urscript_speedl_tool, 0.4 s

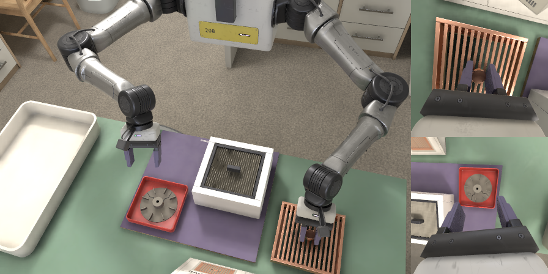R -241 873 563, -3 87 -50, -100 0 6, 66. L 202 1017 389, -14 87 -48, -96 0 27, 27. Base. Camera 1062, -7 81 59, 100 8 0

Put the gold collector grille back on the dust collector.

speedl(in_tool([0.000, 0.000, 0.000, 0.00, 0.00, 0.00]), a=5) # right
rq_move(76) # right
speedl(in_tool([0.054, 0.000, -0.092, 0.00, 0.00, 0.00]), a=5) # left
rq_move(252) # left
set_base([0.000, 0.000, 0.000])
